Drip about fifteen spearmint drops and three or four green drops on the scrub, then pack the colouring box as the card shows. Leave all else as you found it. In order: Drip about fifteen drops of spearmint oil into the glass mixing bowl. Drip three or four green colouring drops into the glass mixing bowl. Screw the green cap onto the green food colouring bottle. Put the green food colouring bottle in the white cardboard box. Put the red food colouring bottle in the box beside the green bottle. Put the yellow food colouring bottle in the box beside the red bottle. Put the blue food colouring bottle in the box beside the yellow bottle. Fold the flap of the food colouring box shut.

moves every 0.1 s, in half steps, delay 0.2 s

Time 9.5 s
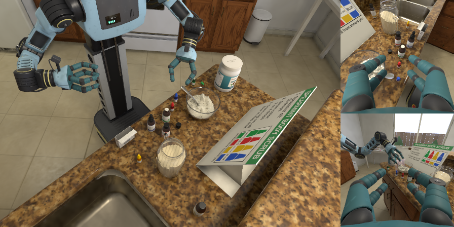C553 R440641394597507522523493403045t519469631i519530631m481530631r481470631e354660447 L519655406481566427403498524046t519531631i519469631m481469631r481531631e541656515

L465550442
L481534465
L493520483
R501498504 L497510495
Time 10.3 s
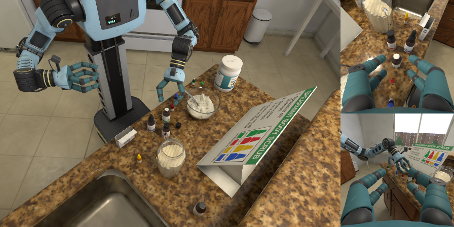C553 R440641394597507522523493403045t519469631i519531631m481531631r481469631e354660447 L510667391482571432403500525046t519531631i519469631m481469631r481531631e534658498

hold
R499498504 L501498504
R499498506
hold
hold
R501498504 L499498504
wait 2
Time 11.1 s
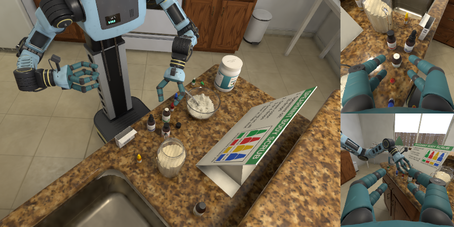C553 R440641395597507522523493403045t519469631i519531631m481531631r481469631e354660448 L510667392482571432403500525046t519531631i519469631m481469631r481531631e534658498

L500500500
L498512488
L494528473
L490542460
L489550454
L489548456
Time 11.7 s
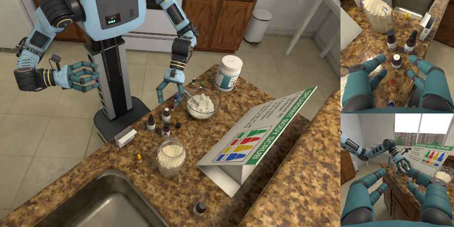C553 R440640395597507522523493403045t519469631i519531631m481531631r481469631e354660448 L509669389482571432403500525046t519531631i519469631m481469631r481531631e532658496

L491538464498500500500
L493524479
L495512491
hold
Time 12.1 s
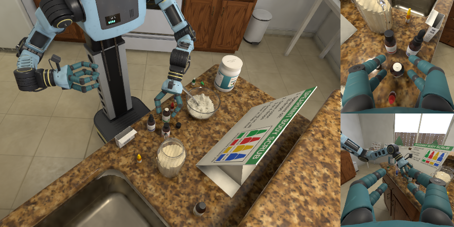C553 R440641394597507522523493403045t519469631i519531631m481531631r481469631e354660448 L508677382482571432403500526046t519531631i519469631m481469631r481531631e529658492

hold
hold
Lm500509500r500493500
Lm500510501r500490501
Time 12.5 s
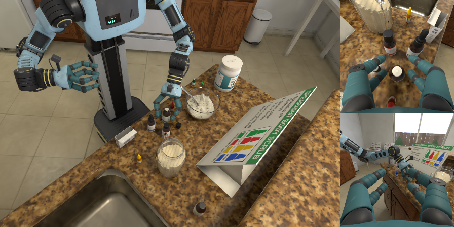C553 R440641395597507522523493403045t519469631i519531631m481531631r481469631e354660448 L507678381482571432403500526046t519531631i519469631m481469631r481531631e528659492

Lm500517496r500483496
Lm500517495r500483495
Lm500517495r500483495
Lm500517494r500483494
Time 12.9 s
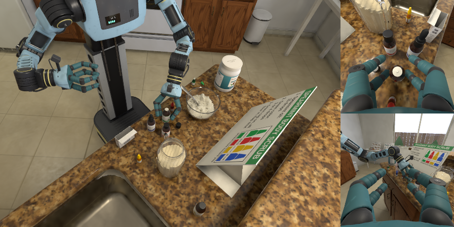C553 R440641395597507522523493403045t519469631i519531631m481531631r481469631e354660448 L507678381482571432403500526046t519531631i519469631m481478631r481522631e528659492

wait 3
L502476502
L505450505498502498500
L517418507489506490500
L534398514479512478500e541472509
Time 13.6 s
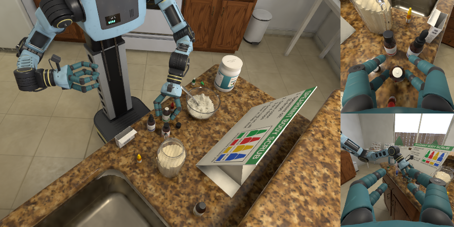C553 R440641395597507522523493403045t519469631i519531631m481531631r481469631e354660448 L508675381482571432403500526046t519531631i519469631m481478631r481522631e529658491

L558382519464520462500
L579376525452526444500
L603396530445528426500
L622426534443526414500
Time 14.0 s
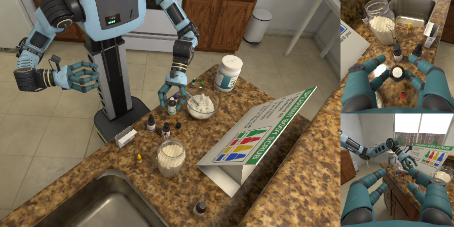C553 R440641394597507522523493403045t519469631i519531631m481531631r481469631e354660448 L515658383487562422408522532046t519531631i519469631m481479631r481522631e536654495

L634464533446522408500
L639492532451514411500
L631510529462508423500
L618516525471504439500
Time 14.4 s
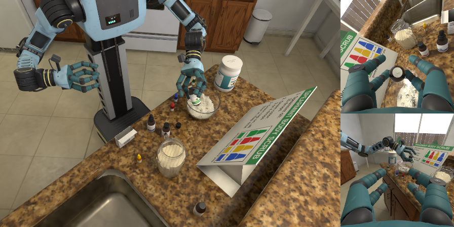C553 R440640395597507522523493403045t519469631i519531631m481531631r481469631e354661447 L536649387500539408434569529046t519531631i519469631m481479630r481522631e544651510

L592516521481500456500
L567512515488498472500
L539508510
L519504505
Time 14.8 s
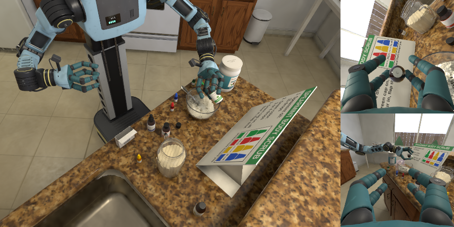C553 R440640395597507522523493403045t519469631i519531631m481531631r481469631e354661447 L552651390508526404457588520046t519531631i519469631m481479630r481522631e547649519

L508500503
hold
hold
hold
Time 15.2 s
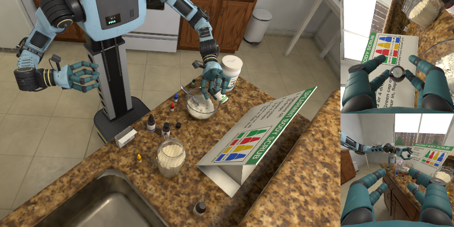C553 R440641395597507522523493403045t519469631i519531631m481531631r481469631e354660447 L555651390509524403460590519046t519531631i519469631m481479630r481522631e547649519

hold
hold
L498500502
L496500501
hold
L498498502
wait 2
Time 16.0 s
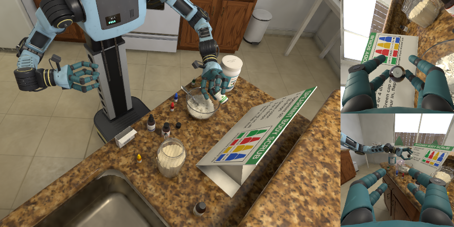C553 R440640395597507522523493403045t519469631i519531631m481531631r481469631e354661447 L554652390509524403459589519046t519531631i519469631m481479630r481522631e547649519

L500496502499504484500
L500494500497508467500
L500492500495512444500
L500490498493516428500
L500488500493516414500
L500488500492516408500
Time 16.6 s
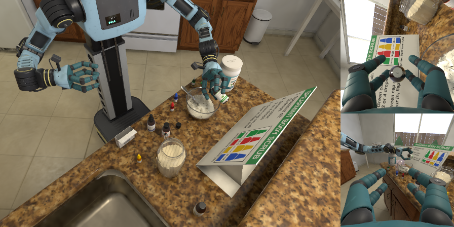C553 R440640395597507522523493403045t519469631i519531631m481531631r481469631e354661447 L555651390509521403478596519046t519531631i519469631m481479630r481522631e548647520

L498488502493514404500
L496490501493512406500
L494490501494510410500
L494492501495508418500
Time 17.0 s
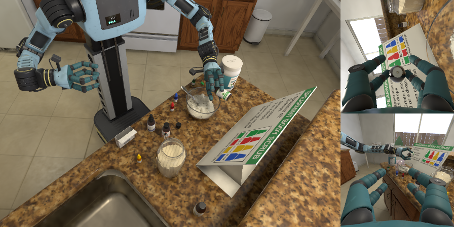C553 R440640395597507522523493403045t519469631i519531631m481531631r481469631e354661447 L555649389509513401522596515046t519531631i519469631m481479630r481522631e549646520

L494492501494506434500
L496494501495502453500
L498496502496502471500
hold
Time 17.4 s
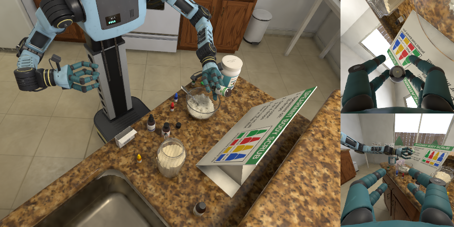C553 R440640395597507522523493403045t519469631i519531631m481531631r481469631e354661447 L554648389509505401566574510046t519531631i519469631m481479630r481522631e549647521

hold
hold
hold
hold
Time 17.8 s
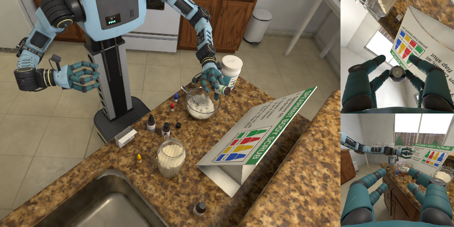C553 R440640395597507522523493403045t519469631i519531631m481531631r481469631e354660447 L554647389509503400573568509046t519531631i519469631m481479630r481522631e548648521

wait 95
L499498504500500502500
L500500502504500515500
L500502502509502534500
L500504502515502559500
L502506502521502582500
L502510502527498597500
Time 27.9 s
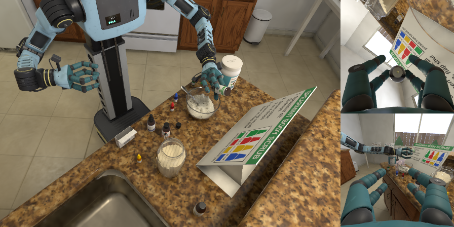C553 R440640395597507522523493403045t519469631i519531631m481531631r481469631e354661447 L554648389508506400568573510046t519531631i519469631m481479630r481522631e549646521

L501510504532494604500e541394486
L493506503536490607500e533398483
L480498501540484608500
L448484494542478606500
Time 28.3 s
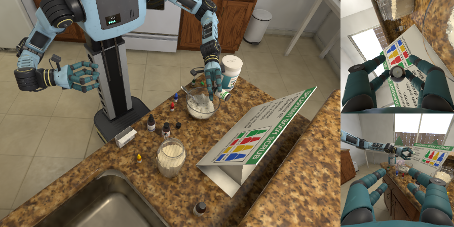C553 R440640395597507522523493403045t519469631i519531631m481531631r481469631e354660448 L554650389501523403519595523046t519531631i519469631m481479630r481522631e556631519

L413472486545474602500e502468452
L378470479547468599500e493484432
L356480473548462595500e483496414
L349510472548456591500e473510405
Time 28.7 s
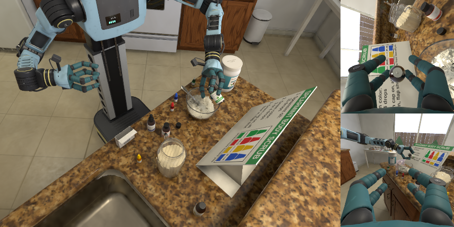C553 R440640395597507522523493403045t519469631i519531631m481531631r481469631e354660448 L545648388493543410461582542046t519531631i519469631m481479630r481522631e557624512

L354544473549452585500
L374574480547452576500
L399592486544452568500
L422592492538458555500
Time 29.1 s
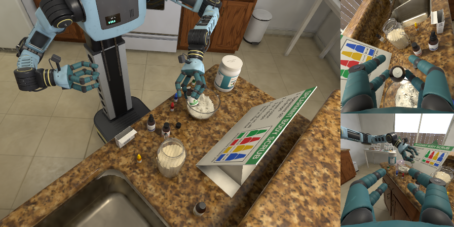C553 R440640395597507522523493403045t519469631i519531631m481531631r481469631e354660448 L525650383487559420423546545046t519531631i519469631m481479630r481522631e554625501

L444586495530464541500
L460578498520476525500
L474574500e480528485
L484566501
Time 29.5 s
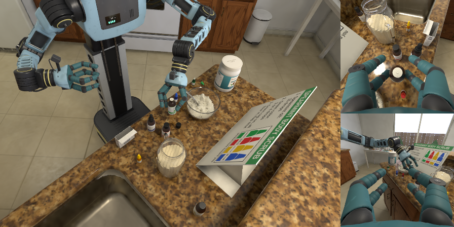C553 R440641395597507522523493403045t519469631i519531631m481531631r481469631e354660448 L511665381484570431405508530046t519531631i519469631m481479630r481522631e547632490

L494554501
L498534502
hold
hold
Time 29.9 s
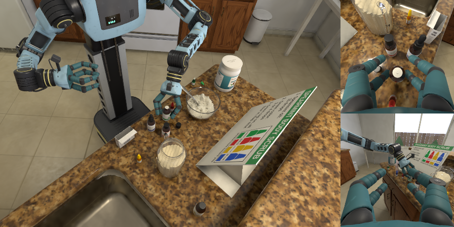C553 R440641395597507522523493403045t519469631i519531631m481531631r481469631e354661448 L507676381484573433403501525046t519531631i519469631m481479630r481522631e544637489

hold
hold
hold
hold
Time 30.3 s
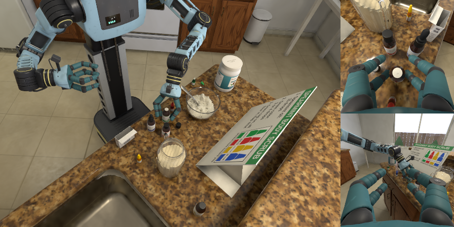C553 R440641395597507522523493403045t519469631i519531631m481531631r481469631e354661448 L507678381484573433403501525046t519531631i519469631m481479630r481522631e544638489

L502500502
hold
hold
Re518514501
Re552542504
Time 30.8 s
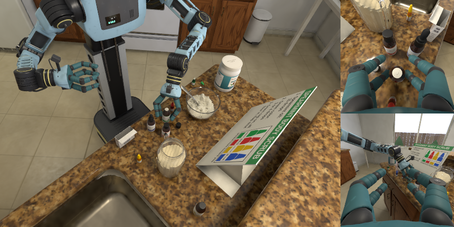C553 R440641395597507522523493403045t519469631i519531631m481531631r481469631e354661447 L507678381484573433403501525046t519531631i519469631m481479630r481522631e544638489

R500498502e588564506
Re615574504
Re632572499
Re641562490
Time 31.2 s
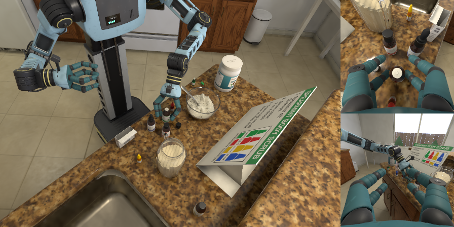C553 R439640395597507522523493403045t519469631i519531631m481531631r481469631e365669449 L507678381484573433403501525046t519531631i519469631m481479630r481522631e544637489

Re619544489
hold
hold
hold
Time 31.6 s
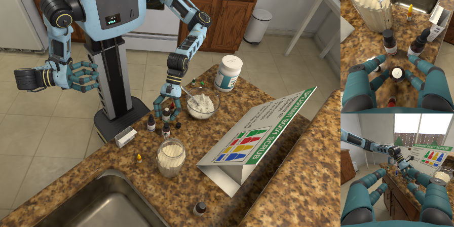C553 R439640394597507522522493403045t519469631i519531631m481531631r481469631e381676448 L507678381484573433403501525046t519531631i519469631m481479630r481522631e544637489

hold
hold
Rt500504500i500496500m500496500r500504500 Lm500513496r500487496
Rt500505500i500495500m500495500r500505500e488498500 Lm500505499r500495499
Lt500501500i500499500m500499500r500501500
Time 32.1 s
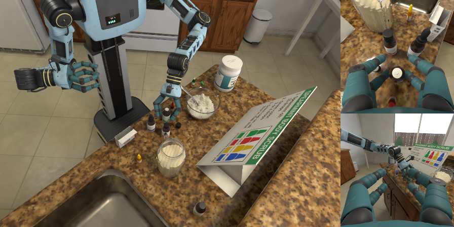C553 R440640395597507522523493403045t519469631i519531631m481531631r481469631e385677447 L508678381484573433403501525046t519531631i519469631m481479630r481522631e544637489

Rt500502500i500499500m500498500r500502500 L501496506t500503500i500497500m500497500r500503500
Rt500508498i500488497m500488497r500512497 L505482517t500505500i500495500m500496500r500504500
Rt500502500i500497500m500498500r500502500 L509462532t500502500i500498500
Rt500508498i500487497m500487497r500513497 L513438547498498502500m500496500r500504500
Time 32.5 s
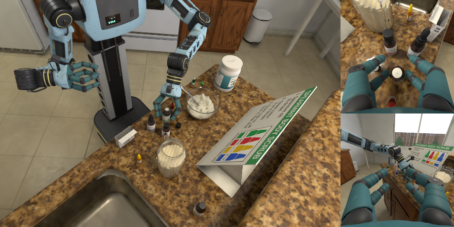C553 R440640394597507523523493403034t519475631i519526631m481525631r481475631e383677447 L508678381484573434403501525050t519533631i519467631m481476631r481525631e544637489

R503498505t500498501i500503501m500503501r500497501 L514416555497498504500i500501500m500492500r500507500
R524496500506498501500e489498490 L518388555495496505500e539458547
R554494494512496502500e494498473 L525364557491494505500r500505500
R597488491521492505500 L539350559489490504500
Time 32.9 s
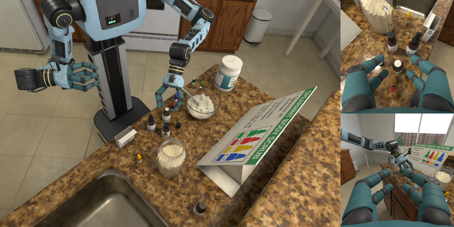C553 R440640395597507523523493403024t519479630i519519630m481519630r481481630e383677447 L510668387484572432403501524052t519534631i519466631m481471631r481530631e548635494

R632480495527490508500 L555350563489486504500
R659474505528488513500 L575360575489482504500
R671472517528488517500e560498412 L590374585489478502500
R675472534523490522500e572494416 L600392597491476503500
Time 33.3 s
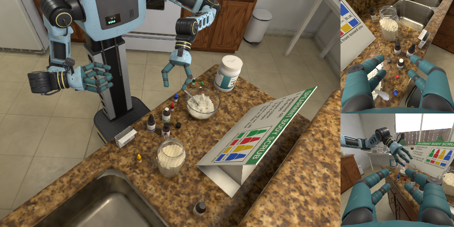C553 R459638393595507529529507405032t519476631i519524631m481524631r481476631e386677437 L518643398487567427401500517051t519534631i519466631m481467631r481533631e556625506

R672474550518492525500e581488422 L604408608494472501500
R668480567514494527500e588484433 L608428620496470499500
R661486580510496528500e592482446 L606442626498468500500
R653496593504500529500e595480460 L596460625500468500500
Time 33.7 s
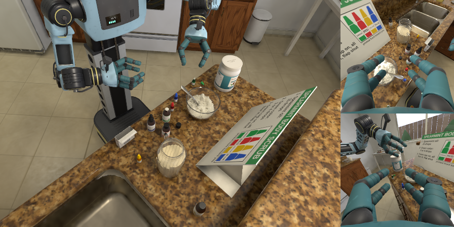C553 R483635398592514536533521408032t519476631i519524631m481524631r481476631e394676427 L532629411496564423400499505051t519534631i519466631m481467631r481533631e559620519

R648508602497502530500e595480475 L581472614502470500500
R636526611489506529500e590482492 L560482593504476501500
R625544617483508528500 L542490567504482499500
R609570618478510525500 L522496540
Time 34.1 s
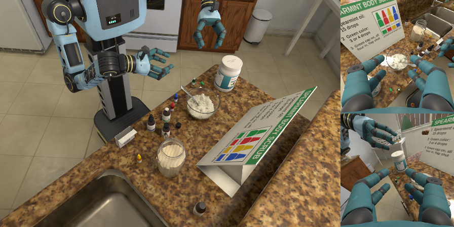C553 R508635412588528538530528409032t519476631i519524631m481524631r481476631e409673420 L548622430509563423401499488051t519534631i519466631m481467631r481533631e557615541

R591592614472510522500
R567618600467510519500 L501498506500498500500
R546638582461510514500 L498498502
R527642557464506510500
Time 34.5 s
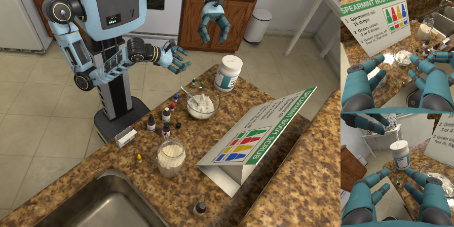C553 R527650432585546528521519404032t519476631i519524631m481524631r481476631e421672424 L552622437514564425402500482051t519534631i519466631m481467631r481533631e554612549

R515632535468504507500
R515604519477500504500
R519572511
R515540506
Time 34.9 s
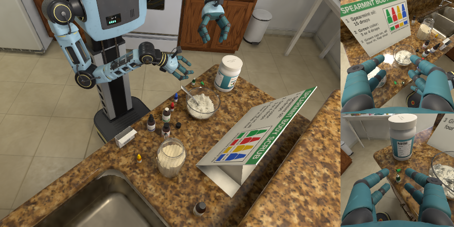C553 R531669438583553517518504402032t519476631i519524631m481524631r481476631e418674428 L552622437514564424402500482051t519534631i519466631m481467631r481533631e554612550

R510518504
hold
hold
hold
